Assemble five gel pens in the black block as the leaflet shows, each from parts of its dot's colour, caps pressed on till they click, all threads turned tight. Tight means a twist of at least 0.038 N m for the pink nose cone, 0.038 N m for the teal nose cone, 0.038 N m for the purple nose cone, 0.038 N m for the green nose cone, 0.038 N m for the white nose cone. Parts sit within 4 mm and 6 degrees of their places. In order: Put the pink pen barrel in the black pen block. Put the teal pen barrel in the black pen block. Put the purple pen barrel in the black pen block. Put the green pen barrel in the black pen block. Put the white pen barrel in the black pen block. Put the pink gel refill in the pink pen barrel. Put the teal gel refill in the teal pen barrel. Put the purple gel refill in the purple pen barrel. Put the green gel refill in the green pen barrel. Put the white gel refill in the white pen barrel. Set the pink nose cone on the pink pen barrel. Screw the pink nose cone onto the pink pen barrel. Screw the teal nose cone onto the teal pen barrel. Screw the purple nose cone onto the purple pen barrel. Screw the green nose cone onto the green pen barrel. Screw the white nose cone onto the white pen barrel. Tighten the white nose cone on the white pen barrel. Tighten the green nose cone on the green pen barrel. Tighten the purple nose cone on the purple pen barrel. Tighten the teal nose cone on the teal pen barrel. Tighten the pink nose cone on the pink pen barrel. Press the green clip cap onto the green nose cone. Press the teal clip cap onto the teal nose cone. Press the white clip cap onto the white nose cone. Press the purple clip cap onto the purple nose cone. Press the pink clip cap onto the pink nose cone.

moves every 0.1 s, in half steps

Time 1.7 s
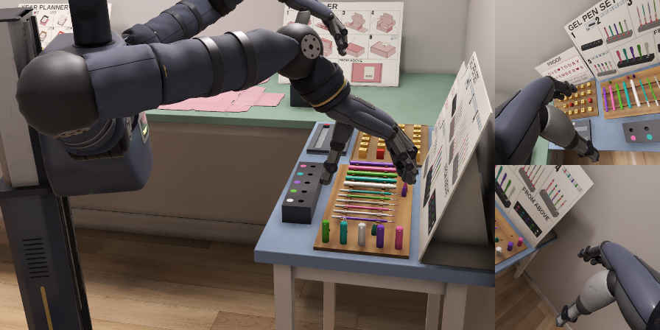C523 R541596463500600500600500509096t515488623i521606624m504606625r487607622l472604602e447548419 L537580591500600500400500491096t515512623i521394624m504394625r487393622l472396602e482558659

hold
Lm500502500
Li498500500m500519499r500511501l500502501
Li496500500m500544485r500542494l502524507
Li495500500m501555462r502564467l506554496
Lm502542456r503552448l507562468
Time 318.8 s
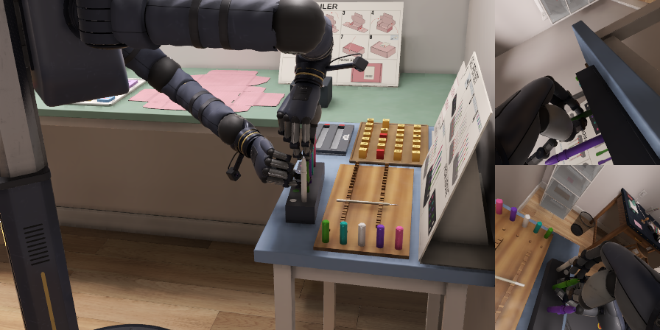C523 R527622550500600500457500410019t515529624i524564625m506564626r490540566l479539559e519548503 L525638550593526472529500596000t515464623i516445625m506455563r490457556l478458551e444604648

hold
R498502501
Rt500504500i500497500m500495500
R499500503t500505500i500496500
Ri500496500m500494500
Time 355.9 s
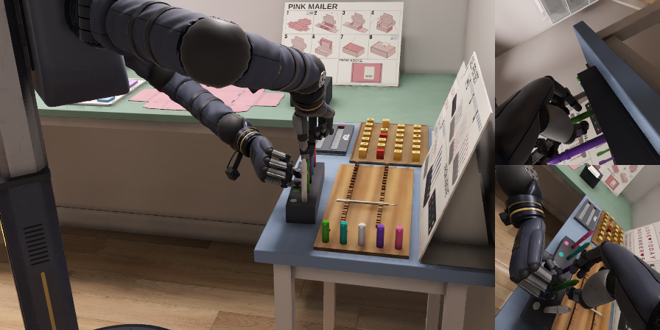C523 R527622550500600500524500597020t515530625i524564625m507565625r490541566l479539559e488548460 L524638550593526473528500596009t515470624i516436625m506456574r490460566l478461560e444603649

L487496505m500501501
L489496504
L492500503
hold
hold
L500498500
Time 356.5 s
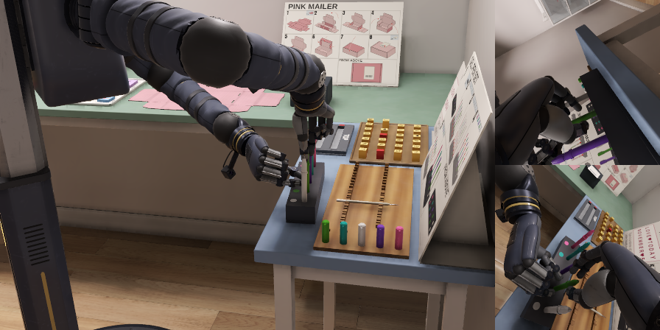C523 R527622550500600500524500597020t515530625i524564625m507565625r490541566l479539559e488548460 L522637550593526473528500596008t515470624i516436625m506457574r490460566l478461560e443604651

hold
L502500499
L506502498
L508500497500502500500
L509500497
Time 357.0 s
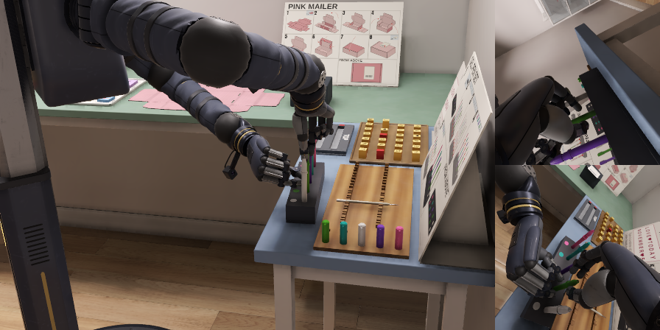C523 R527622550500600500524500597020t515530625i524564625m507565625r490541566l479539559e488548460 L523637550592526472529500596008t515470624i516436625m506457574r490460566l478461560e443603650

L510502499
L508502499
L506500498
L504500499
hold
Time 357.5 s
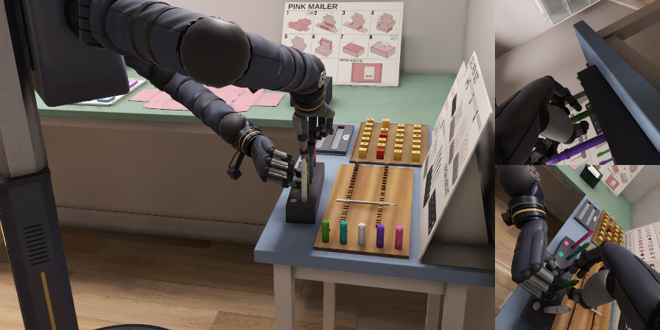C523 R527622550500600500524500597020t515530625i524564625m507565625r490541566l479539559e488548460 L526638549592526472529500596008t515470624i516436625m506457574r490460566l478461560e445603649

L500500500
Lt500497500i500503500
Lt499495500i500505500
Li500505500
Lt500496500i501505500
Lt500496500i500505500
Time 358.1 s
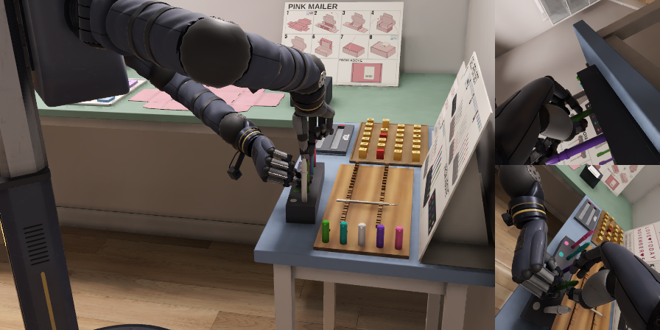C523 R527622550500600500524500597020t515530625i524564625m507565625r490541566l479539559e488548460 L526638549592526472529500596002t515465624i516441626m506457574r490460566l478461560e445603649

Lt500496500i500505500
Lt501495498i501506498
Lt502481492i503519491m500500497r500500498l501500498
Lt504469485i506530483r500500497
Lt505466482i507532481m500500497l501500497
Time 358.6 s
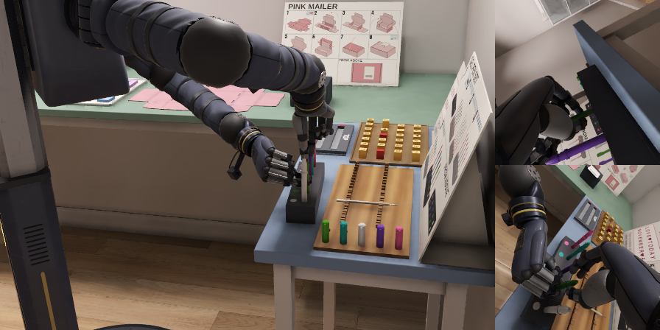C523 R527622550500600500524500597020t515530625i524564625m507565625r490541566l479539559e488548460 L526638549592526472529500596000t515463624i516444625m506457572r490460564l479461558e445603649

Li507532482m500500497r500500497l501500497
Lm500500497r500500497
Lt504467483m500500497l500500498
L498500501i507533481m500500497r500500497l500500498
hold
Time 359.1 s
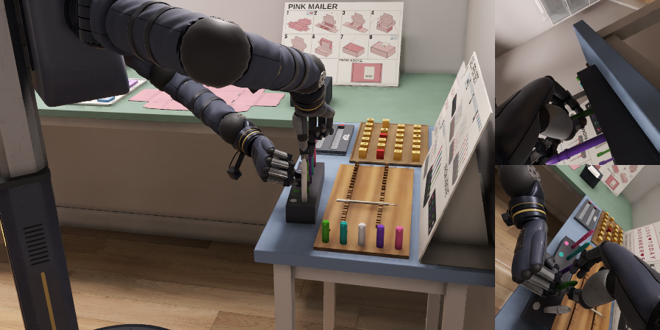C523 R527622550500600500524500597020t515530625i524564625m507565625r490541566l479539559e488548460 L526638549592526472529500596000t515462623i516444625m506456568r490460560l479461555e444603649

L498500501m500500497r500499497l500499498
hold
Lm500500497r500499498l500499498
hold
R498500501499496498500
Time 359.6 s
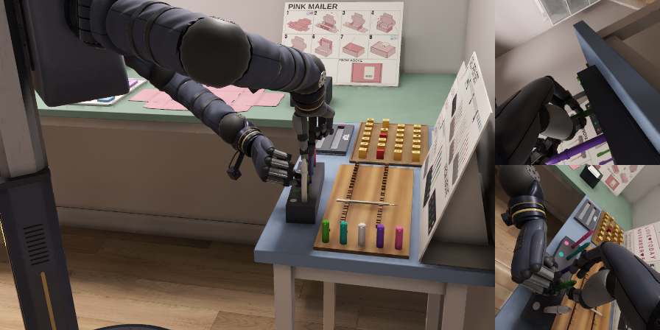C523 R527622550500600500523500597020t515529625i524564625m507565625r490541566l479539559e488548460 L525638549592526472529500596000t515462623i516444625m507456564r490459557l478459552e444603649

R498500501499470492500 Lm500499499r499499499l500499499
R496500499499442485500
R496500499500426483500
R497502497502420482500
R499500496506418481500e525496517
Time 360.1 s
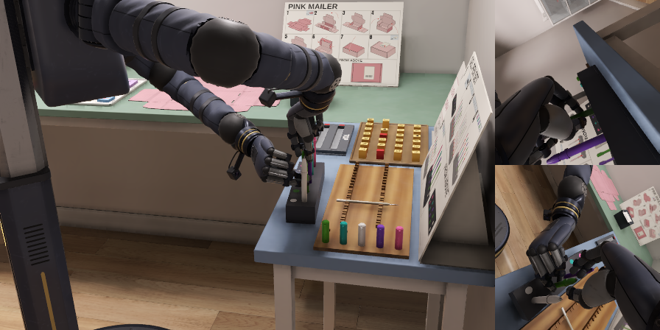C523 R526622549513599505464500593020t515530625i524564625m507565625r490541566l479539559e491548462 L525638549592526472529500596000t515462623i516444625m507455563r490458556l478458551e444603649

R498500494509418482500
R498500494511418483500
R498504494514418485500
R502502495515420488500
R502502495516420490500
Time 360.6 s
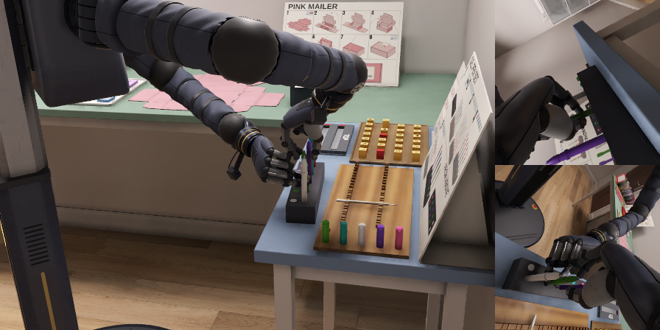C523 R526622549514594530409500542019t515530625i524564625m507565625r490541566l479539559e498549468 L525638549592526472529500596000t515462623i516444625m507455563r490458556l478458551e444603649

R502502493517418494500
R502502495518418496500e539510546
R506504498519420500500
R508502499518422502500t500503500i500498500m500497500
R504502499511448502500t500506500i500496500m500495500e526506538
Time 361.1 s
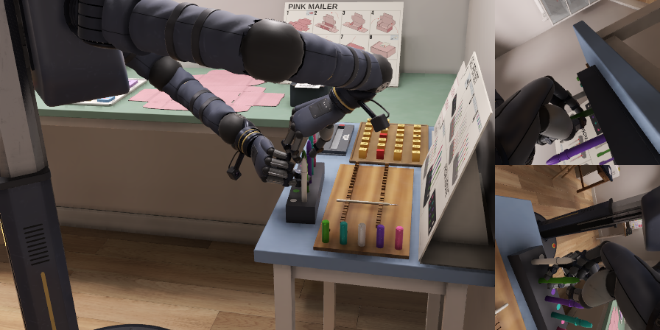C523 R526622548485587547405500469017t515531625i524563625m507563625r490541566l479539559e508553481 L525638549592526472529500596000t515462623i516444625m507455563r490458556l478458551e444603649

R502502499504480501500i500496500m500495500
R500500500t500505500i500496500m500495500
Rt500505500i500495500m500495500
Rt500505500m500494500
Ri500495500m500494500
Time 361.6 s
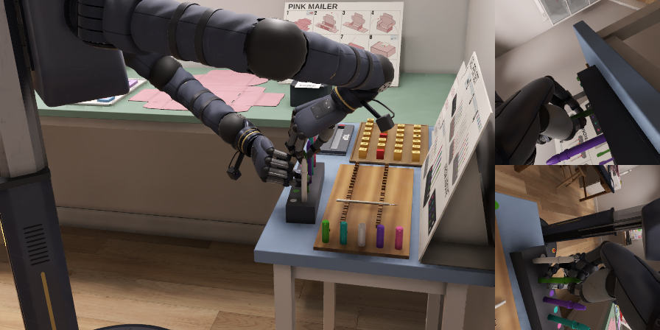C523 R526622548483587547406500466004t515537625i524557626m507556626r490541566l479539559e509553483 L525638550592526472529500596000t515462623i516444625m507455563r490458556l478458551e444603649

Rt500504499i499499500m500498499
Rt501513495i498496498m499495496r500500499l500500499
Rt502521491i498493496m499492494r500500497l500500497
Rt503522491i498490496m499490495
R498500501500514500500m499490495r500500497 Lt506468484r500499500
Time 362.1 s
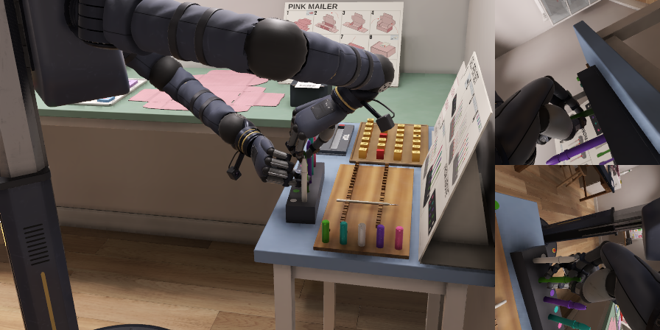C523 R527623548483587547406500467001t514540624i524557625m506555625r490540563l479540557e509553483 L525638549592526472529500596000t515462623i516444625m507455563r490458556l478458551e444603649

R496500499500532500500r500500497l501501498
R493500498499550498500i498490496l501501498
R491500499500566500500r500500497l501501498
R491500499502574499500i498491497r500500497l500500498
R492498501502576499500
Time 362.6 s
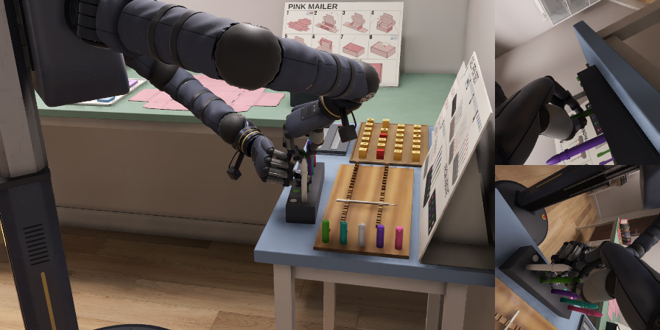C523 R526623548512587548403501523000t512540624i524555625m506554625r491540559l479540554e499552470 L525638549592526472529500596000t515462624i516444625m507455563r490457556l478458551e444603649

R491500503502576499500i498492497r499501497l500500498
R492500503502574499500
R493500505502574499500
R493500505500574500500r500501499l500501499
R493500505500566500500
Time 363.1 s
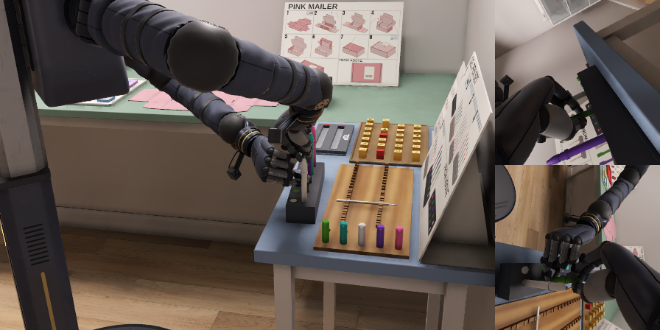C523 R525623548540587529440501580000t509541623i524553624m506554625r490542556l478541552e484548457 L525638549592526471530500596000t515462624i516444625m507455563r490457556l478459551e444603649

R496500506502552499500
R498500505501546497500t508519492r500502499
R498500505501542497500
R498500505502540499500
R499500503500538500500
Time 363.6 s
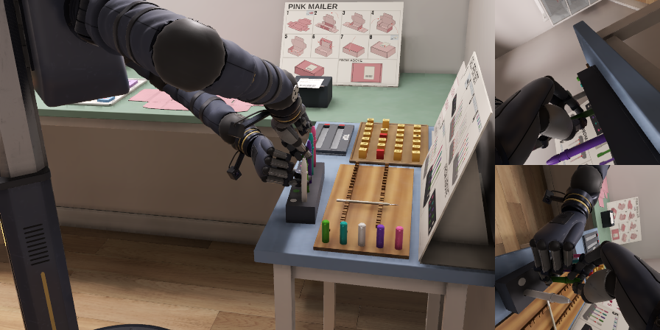C523 R525623548548587511477500597000t508541623i524552624m506555625r490543556l478542551e480547454 L525638549592526471530500596000t515463624i516445625m507455563r490457556l478459551e444603649

R499500503500536500500t511519492i498495498m500490495
R499500504500538500500
R499500504499542498500 Lt506466483i507531482
R501500504499546498500
R501500504501546497500t508515495i498497499m499490495
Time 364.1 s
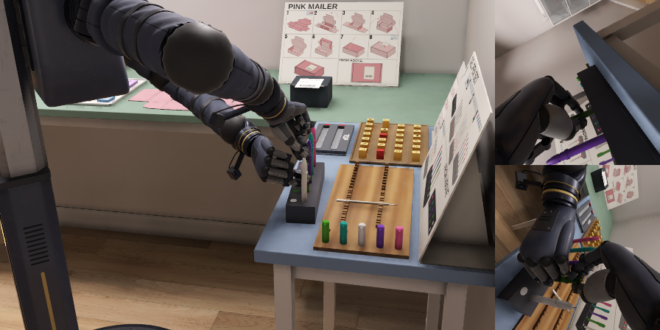C523 R525623549549587492515501599000t509541623i524552624m507557626r490543556l478542551e483548456 L525638549592526471530500596000t515463624i516445625m507455563r490457556l478459551e445603649

R503498503501530497500t503505499i499499500m500496499
Rt500499500i500501500m500500499
Rt500498500i500502500m500502500
Rt500497500i501503500m500503500
Rt500496500i500504500m500504500
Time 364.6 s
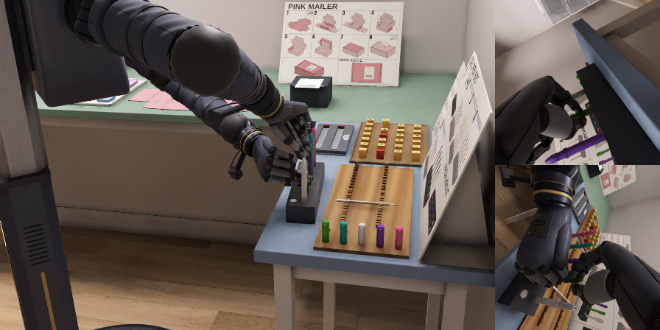C523 R525623549549587488524500597004t509538623i524555624m507560626r490543556l478542551e485550458 L526638550592526472529500596000t515461624i516445625m507455563r490457556l478459551e445603648

Rt503492501i501510501m500507500r500498504l500499501
Rt504493501i500512501m500505500l501498505
Rt505495501i500511501m500502500r500498507l500499504
Ri499503500l500499503
Rt502499500i499498501r500500502l500500502
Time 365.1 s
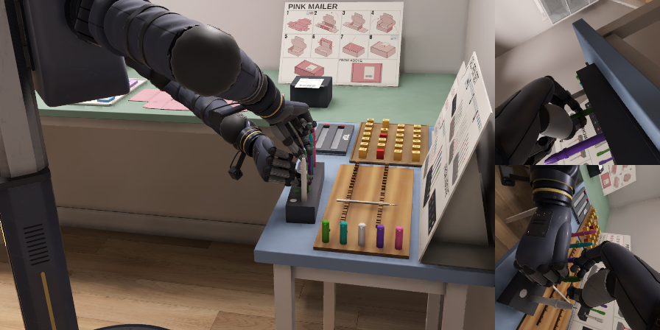C523 R525623549549586488524500597020t514530625i524567625m507565626r490541563l478540556e485550458 L526638550592526472529500596000t515461624i516445625m507455563r490457556l478459551e445603648

Rr500500502
Ri500498500r500500502l500500502
hold
Rr500500502l500500502
hold
Rr500499501l501500501
hold
R496498501l501499501
hold
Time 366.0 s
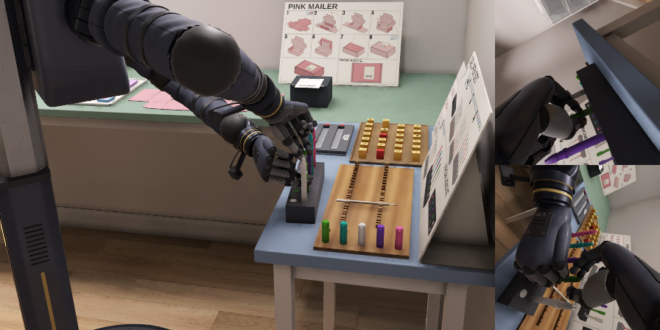C523 R525623549549586488524500597019t514530624i524564625m507564626r490540566l479539559e485550458 L526638550592526472529500596000t515461624i516445625m507455563r490457556l478459551e445603648

hold
hold
Lt502483493i503517493
Lt501500500i500501500
Lt500501500i500499500
Lt500502500i500498500
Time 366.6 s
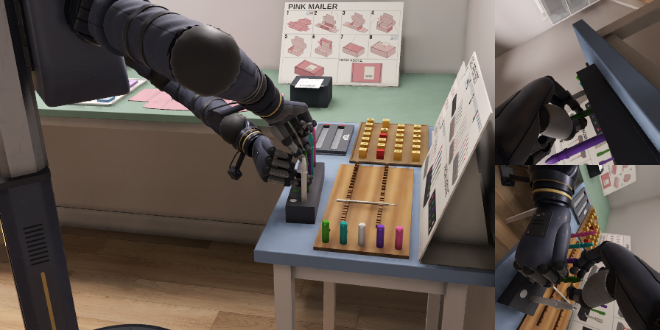C523 R525622549549586488524500597019t514530624i524564625m507564626r490540566l479539560e485550458 L526638550592526472529500596000t515464624i516443625m507455563r490457556l478459551e445603649

Lt501502499i500497499
Lt500505500i499495500m500500502r500501502l500501501
L498500501t500506500i499493500m500501505r500501504l501503503
Lt500504500i499496500m500501504l501502505
R500500500 Lm500501506r500501506
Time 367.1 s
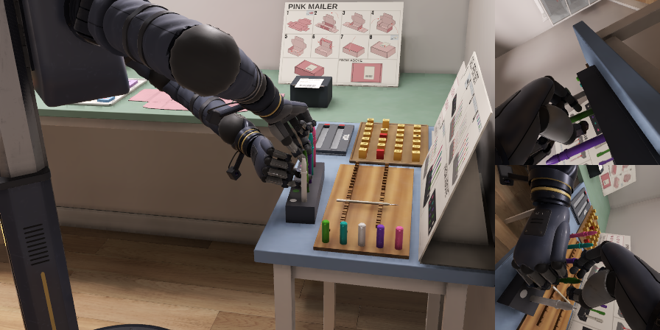C523 R525622549549586488524500597019t514530624i524564625m507564626r490540566l479539560e485550458 L525638550592526472529500596009t515470624i515436625m507456567r490458560l479461554e444603649

Lm500499504r500501505l500500502
Lm499499504r500501505l500499503
Lt500500501i500500501m499500502r500500502l500500504
Lm500500502r500500502l500500503
Lm500500502
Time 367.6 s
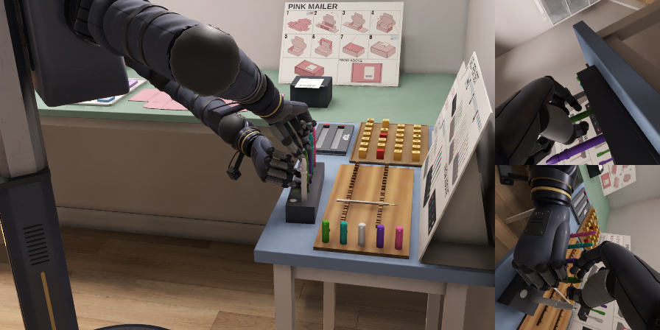C523 R525622549549586488524500597019t514530624i524564625m507564626r490540566l479539560e485550458 L525638550592526472529500596010t515471624i515436625m506456572r490459565l478461559e444603649

L496498501m500500502
L489496504l501500500
L483496506
L483496506
L489498504
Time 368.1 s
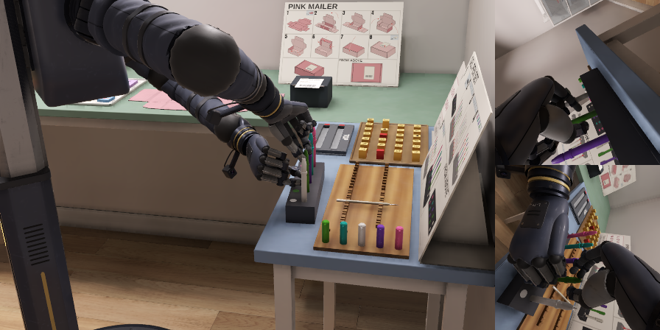C523 R525622549549586488524500597019t514530624i524564625m507564626r490540566l479539560e485550458 L522637551592526472529500596009t515470625i515436626m506456574r490460566l479461559e443603651

L494498502
hold
hold
hold
L502500499
L506500498
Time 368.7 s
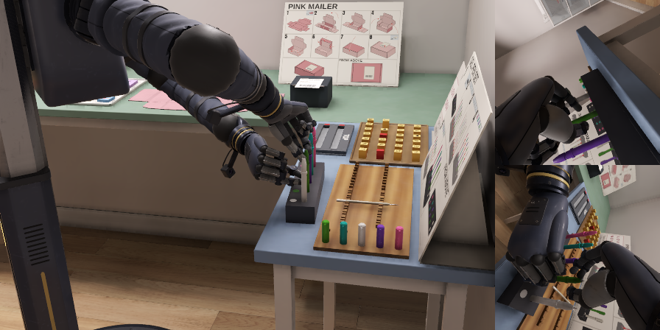C523 R525622549549586488524500597019t514530624i524564625m507564626r490540566l479539560e485550458 L522637551592526472529500596009t515470625i515436626m506456574r490460566l479461559e443603652

L507502495
L509502497
L509502497
L508502499
L508504499
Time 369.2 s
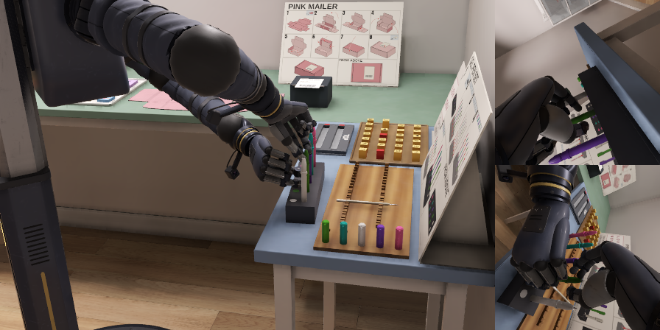C523 R525622549549586488524500597019t514530624i524564625m507564626r490540566l479539560e485550458 L525638550592526472529500596009t515470625i515436626m506456574r490460566l479461559e444603650

L508502497
L505500496
hold
hold
Lt500495500i500506500
Lt500494500i501507500
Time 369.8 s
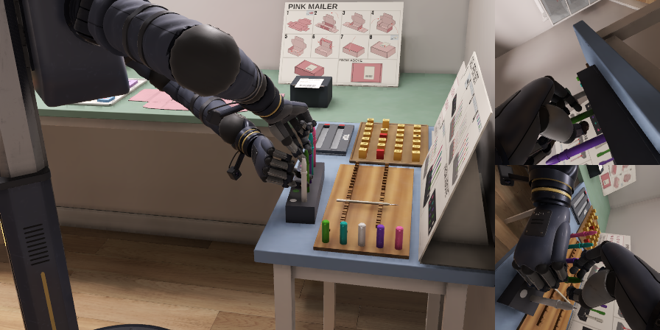C523 R525622549549586488524500597019t514530624i524564625m507564626r490540566l479539560e485550458 L525638549592526472529500596008t515470625i515437626m506456574r490460566l479461559e444603649

Lt500494500i501507500
Lt500494500i501507500
Lt500498499i500503499
Lt502485494i503516493m500500499r500500498l500500499
Lt503473488i506529485m500500497r500500497l500500497
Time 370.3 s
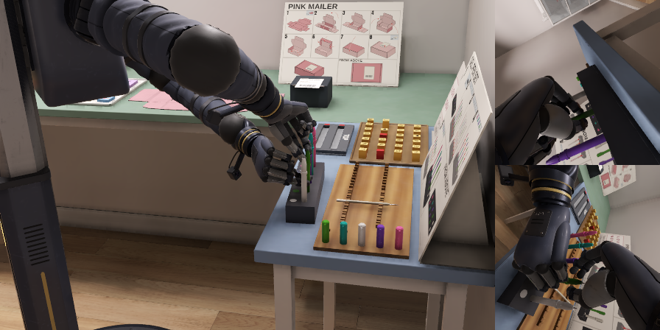C523 R525622549549586488524500597019t514530624i524564625m507564626r490540566l479539560e485550458 L525638549592526472529500596000t515465625i516444627m506456574r490460566l479461559e444603649

Lt505464481i508534478
Lt504466482i507534479m500500497r500500497
Lt504465482i507534480m500500497r500500497l501499498
Lm500500497l501499498
Lm500500497r500500497l501499498
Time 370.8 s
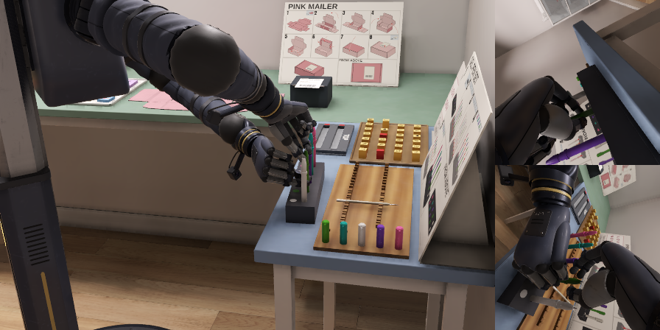C523 R525622549549586488524500597019t514530624i524564625m507564626r490540566l479539560e485550458 L525638549592526472529500596000t515463624i516444626m506456569r490460562l479460556e444603649

L498500501m500500497l500500498
Lm500500497r500499497l500500498
hold
Lm500500497r500499498l500499498
hold
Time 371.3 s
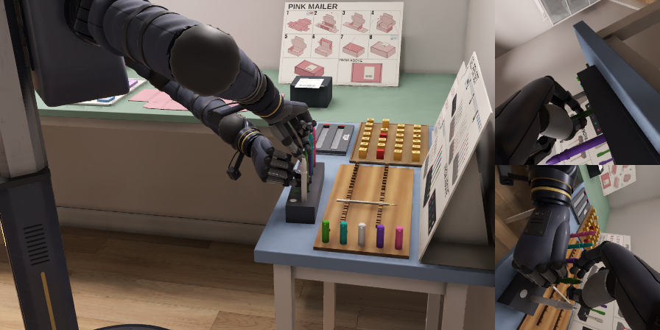C523 R525622549549586488524500597019t514530624i524564625m507564626r490540566l479539560e485550458 L525638549592526472529500596000t515462624i516444626m506456564r490459558l478459552e444603649

R500500500500498500500 Lm500499498r500499498
R499500498500484500500
R499500496500468500500
R498500494500460500500
R501500496500460500500
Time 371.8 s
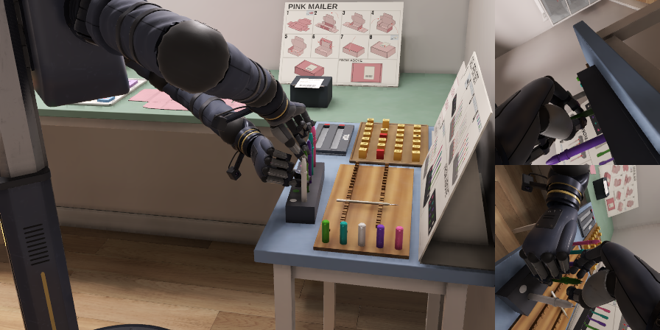C523 R525623548550586500500501600019t514530624i524564625m507564626r490540566l479539560e481548455 L525638549592526472529500596000t515462624i516444626m506455563r490458556l478459551e444603649

R501500497500462500500
R501500497500464500500
R503500497500464500500
R503500497500466500500
R501500497500466500500
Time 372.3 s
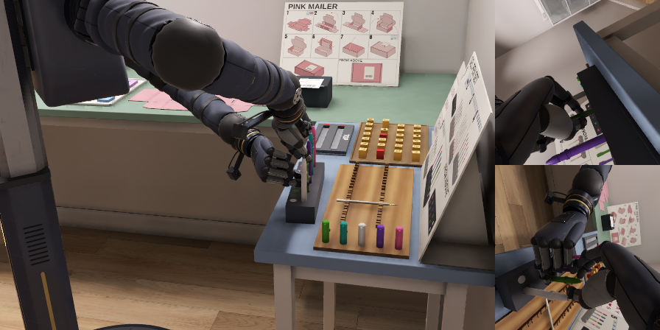C523 R525623548548586516467501595019t514530624i524564625m507564626r490540566l479539560e480547454 L525638549592526472529500596000t515462624i516444626m506455563r490458556l478459551e444603649

R499500498501464502500
R501500497501454502500
R503500497500442500500
R506498498500432500500 Lt505467483i507535479r499499499l500499500
R508500497500422500500
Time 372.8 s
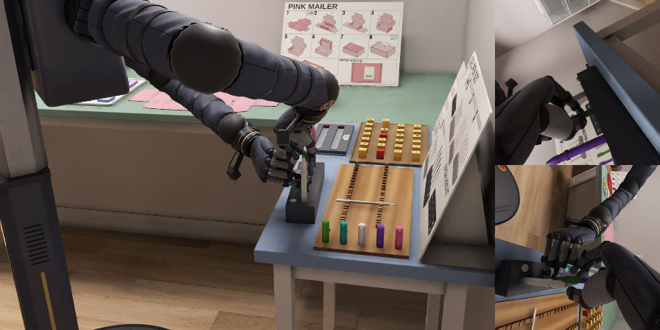C523 R526622548533587538424500565020t514530624i524565625m507564626r490540566l479539560e485549458 L525638549592526472529500596000t515463624i516444626m506455563r490457556l478458551e444603649

R507502495500412500500
R507502495500406500500e572522562
R508504497498404501500e577518575 L501500502498500501500
R510502503497404499500e572518581
R510502503497410499500t501503500i500497500m500496500e564516581
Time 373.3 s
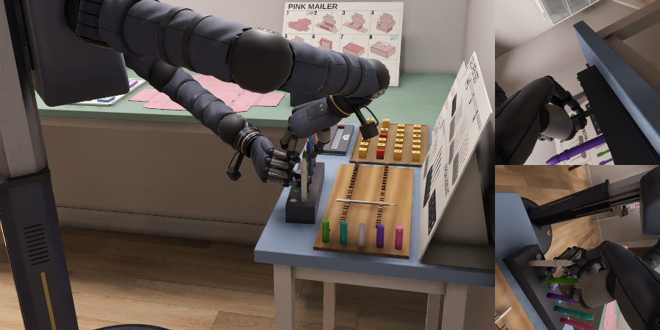C523 R526622548495586551400500491019t514530624i524564625m507564626r490540566l479539560e503555475 L525638549592526472529500596000t515463624i516444626m506455563r490457556l478458551e444603648

R507500502497442499500t501505500i500496500m500494500
R503500501497478499500i500496500
Rt500504500i500496500m500494500
Rt500504500i500496500m500494500
Rt500504500i500495500m500494500
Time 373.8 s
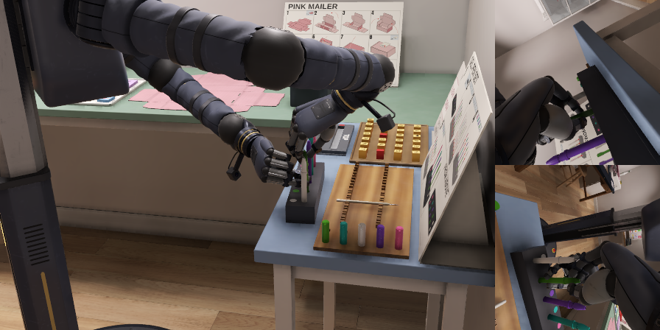C523 R527622548483586547406500465006t515536625i524558625m507556626r490540566l479539560e508556482 L525638549592526472529500596000t515463624i516444626m506455563r490457556l478458551e444603649

Rt500505500i500495500m500494499
Rt500499500i500495500m500499499
Rt500500499
Rt501510497i499497499m499494498l500500499
Rt502519494i498495497m499490496r500500497l500500498
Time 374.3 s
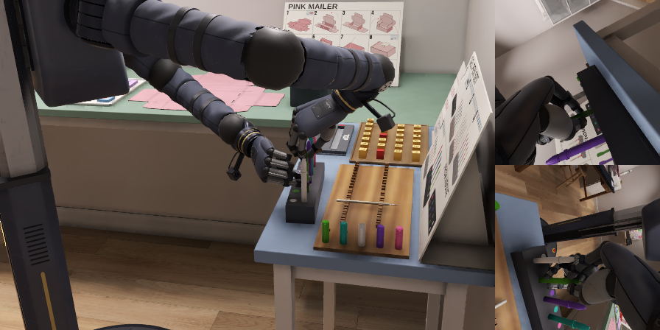C523 R527622548483586547406500466002t515536624i524554626m507554626r490540566l479539559e508556482 L525638549592526472529500596000t515463624i516444626m506455563r490457556l478458551e444603649

Ri498495497l501500497
R500502500500502500500i498494497r500500497
R498502501500516500500i498493497r500500497l501501497
R496502499500532500500i498492497m499490495r500500497
R493502498500552500500t502518493i498491497m499489494r500500497l500500498
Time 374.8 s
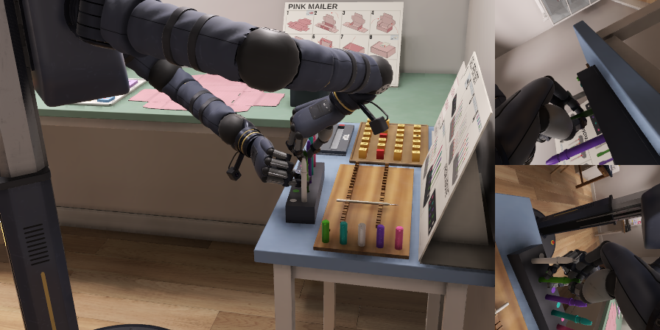C523 R527622548491587549402500482001t514538624i523554625m507553626r491540561l479540555e506556479 L525638549592526472529500596000t515463624i516444626m506455563r490457556l478458551e444603649

R493502498500568500500t503520492m498488494r500500497l500500498
R491500499500574500500t504522491i498491496l500500498 Lt506467483
R492500501501576502500r500501498l500501498
R492500503503576501500l500501498
R492500503502576499500
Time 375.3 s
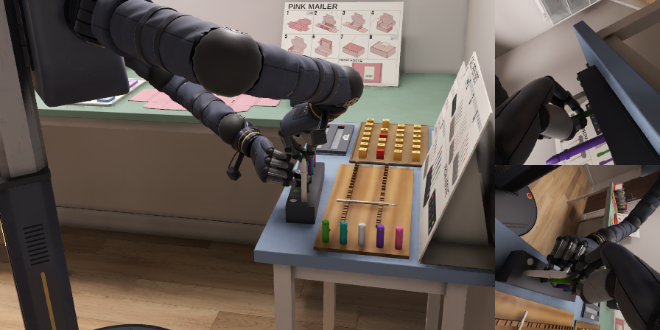C523 R526623548525587543413500550000t512540624i524552624m504552626r491540558l479540552e492552463 L525638550592526472529500596000t515463624i516445625m506455563r490457556l478458551e444603649

R493500505502576499500m501488493r499501499l500501499 L500500500
R495500504502574499500
R498500505500564500500
R499502504502552499500t506519492r500501499l500501499
R499502504501546497500
